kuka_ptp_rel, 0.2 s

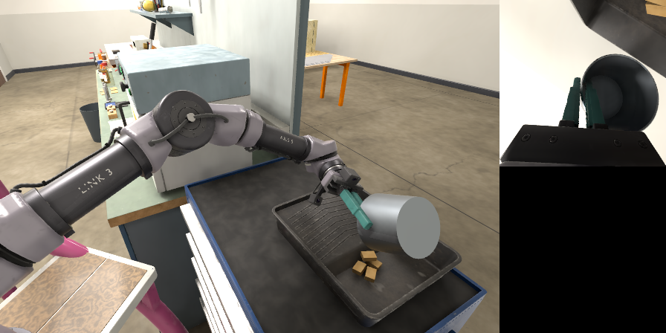R joints -71 71 -33 57 -87 121 52, 749 328 161, 47 -88 -6, 78 45 -44, 8. Camera 660 -110 540, -28 80 -53, 95 31 -3

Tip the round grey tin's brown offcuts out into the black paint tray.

PTP_REL {A1 -1.27, A2 1.72, A3 -3.56, A4 -0.30, A5 -2.74, A6 1.98, A7 -1.51}
GRIP(0.2)
